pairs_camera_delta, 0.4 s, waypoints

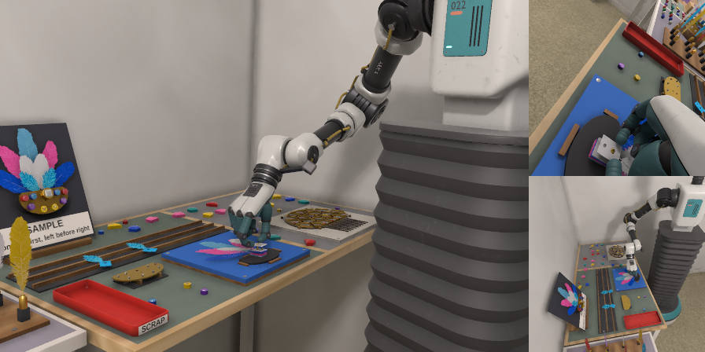R -20 152 1143, 2 99 15, -61 13 -78, 8, tips 17 30 107, 18 63 108, 7 44 66, -10 42 59, -22 40 54. Base. Camera 391, 4 -98 -18

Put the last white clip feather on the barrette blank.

position x=-1 y=+9 z=+1 grip=-3 thumb thumb_x=+0 thumb_y=+1 thumb_z=-1 index index_x=+1 index_y=-4 index_z=-2 middle middle_x=+0 middle_y=+0 middle_z=+0 ring ring_x=+0 ring_y=+0 ring_z=+0 little little_x=+0 little_y=+0 little_z=+0 | base forward=+0 left=+0 turn_left=+0.0
